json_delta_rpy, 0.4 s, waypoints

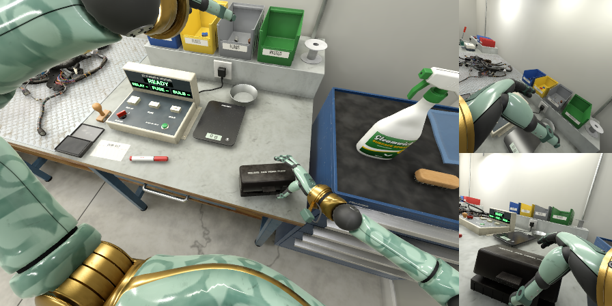R 414 -47 80, 12 69 -71, 91 22 36, 81, tips 13 -17 100, 18 95 100, 3 96 102. L 462 153 470, 78 -44 -45, -46 -88 6, 81, tips 13 10 103, 18 -89 104, 3 -89 105. Camera 124 19 596, 54 15 -83, 27 -96 0

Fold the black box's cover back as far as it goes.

{"right": {"position": {"x": -3.1, "y": 23.6, "z": -7.4}, "rotation": {"roll": 8.6, "pitch": -10.2, "yaw": -2.1}, "thumb": {"thumb_x": -0.4, "thumb_y": -0.1, "thumb_z": -0.3}, "index": {"index_x": 0.0, "index_y": -0.2, "index_z": 0.1}, "middle": {"middle_x": 0.1, "middle_y": 0.7, "middle_z": -0.4}}, "left": {"position": {"x": 0.2, "y": 0.3, "z": -0.2}, "rotation": {"roll": 0.0, "pitch": -0.1, "yaw": 0.1}}}
